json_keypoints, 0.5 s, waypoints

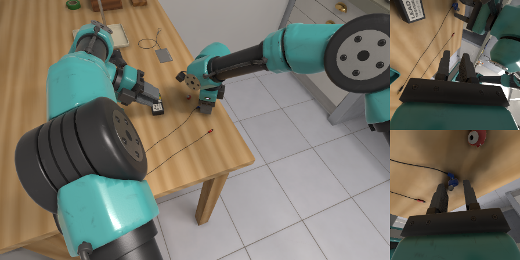R 740 -118 21, -1 -1 -100, 81 -59 0, 33. L 750 70 129, -28 -78 -56, -20 -53 83, 22. Camera 283 201 633, 50 -31 -81, -43 -90 8
{"right": {"points": [741.2, -117.2, 140.5, 718.5, -102.8, 20.6, 761.7, -134.1, 20.5]}, "left": {"points": [784.1, 162.8, 196.4, 746.3, 58.5, 146.1, 754.7, 80.8, 111.2]}}

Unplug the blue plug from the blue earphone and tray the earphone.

{"right": {"points": [741.1, -117.2, 134.4, 721.4, -104.8, 14.5, 758.8, -132.1, 14.4]}}
